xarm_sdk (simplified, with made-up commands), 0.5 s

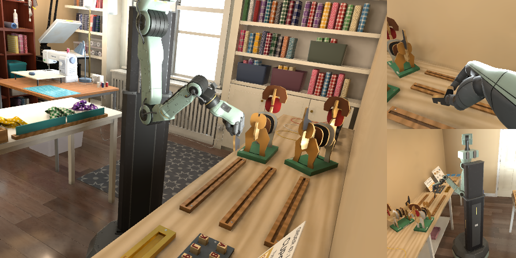R 346 376 233, -29 35 -89, 65 76 9, 0, tips 19 43 148, 22 66 150, 8 54 76, -13 51 67. Base. Camera 1537 -9 632, -94 16 -31, 13 99 11
arm.set_servo_cartesian([345.9, 375.9, 232.6, 174.5, -26.7, 141.9])
arm.set_gripper_position(0)
arm.move_thumb(19.1, 43.2, 148.3)
arm.move_index(22.0, 65.5, 150.0)
arm.move_middle(8.4, 54.1, 75.6)
arm.move_ring(-13.4, 50.9, 67.4)
base.move(0.0, 0.0, 0.0)

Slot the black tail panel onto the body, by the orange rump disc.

arm.set_servo_cartesian([273.2, 445.8, 297.2, 166.4, -25.8, 149.5])
arm.move_thumb(20.8, 57.9, 143.3)
arm.move_index(24.3, 50.8, 144.2)
arm.move_middle(8.4, 54.1, 75.4)
arm.move_ring(-13.4, 50.9, 67.2)
base.move(0.1, 0.0, 0.0)
